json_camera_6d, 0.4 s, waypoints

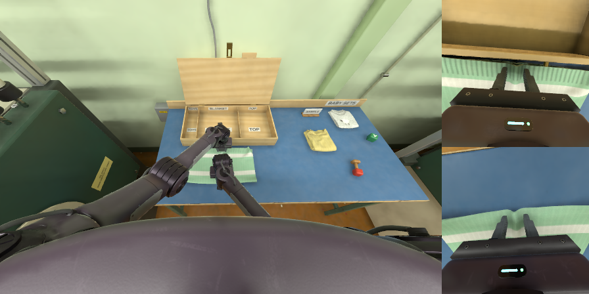R 3 175 799, 0 53 85, -100 0 0, 35. L 5 17 899, 1 42 91, 100 0 -1, 35. Base. Head 0 57. Camera 786, 0 -54 -84
{"right": {"position": [0.003, 0.175, 0.799], "rotation": [0.004, 0.846, -0.534, -1.000, 0.003, -0.002], "gripper": 0.035}, "left": {"position": [0.005, 0.017, 0.899], "rotation": [0.002, -0.910, 0.415, 1.000, -0.001, -0.006], "gripper": 0.035}, "base": [0.000, 0.000, 0.000], "head": [-0.001, 1.000]}

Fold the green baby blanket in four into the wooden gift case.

{"right": {"position": [0.004, 0.177, 0.800], "rotation": [0.006, 0.840, -0.542, -1.000, 0.006, -0.002], "gripper": 0.028}, "left": {"position": [0.004, 0.020, 0.902], "rotation": [-0.008, -0.909, 0.416, 1.000, -0.007, 0.003], "gripper": 0.027}, "base": [0.000, 0.000, 0.000], "head": [0.000, 1.000]}
